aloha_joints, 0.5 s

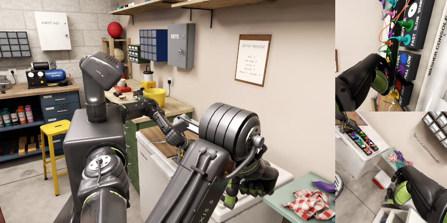R joints 104 94 -54 111 114 -99 -2, 302 -402 368, 0 0 -100, 87 49 0, 12, tips 18 28 107, 17 66 108, 6 44 74, -10 40 66, -21 39 60. L joints 80 46 -100 125 26 -93 58, 461 220 67, 15 55 -82, -97 26 -1, 1, tips 19 -35 106, 19 -56 108, 7 -45 63, -10 -43 56, -22 -42 51. Torso joints 430. Base. Camera 70 -700 686, 25 91 -34, 96 -26 0
[1.388, 0.803, -1.751, 2.186, 0.448, -1.628, 1.008, 0.01, 0.019, -0.035, 0.106, 0.019, -0.056, 0.108, 0.007, -0.045, 0.063, -0.010, -0.043, 0.056, -0.022, -0.042, 0.051, 1.807, 1.640, -0.938, 1.939, 1.992, -1.727, -0.040, 0.12, 0.018, 0.028, 0.107, 0.017, 0.066, 0.108, 0.006, 0.044, 0.074, -0.010, 0.040, 0.066, -0.021, 0.039, 0.060, 0.430, 0.000, 0.000, 0.000]

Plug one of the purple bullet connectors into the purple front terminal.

[1.380, 0.753, -1.739, 2.194, 0.456, -1.682, 1.031, 0.00, 0.020, -0.042, 0.102, 0.021, -0.048, 0.104, 0.007, -0.044, 0.063, -0.010, -0.043, 0.056, -0.022, -0.042, 0.050, 1.807, 1.640, -0.938, 1.939, 1.992, -1.727, -0.040, 0.12, 0.017, 0.028, 0.107, 0.018, 0.066, 0.108, 0.006, 0.043, 0.074, -0.010, 0.040, 0.065, -0.021, 0.039, 0.060, 0.430, 0.000, 0.000, 0.000]
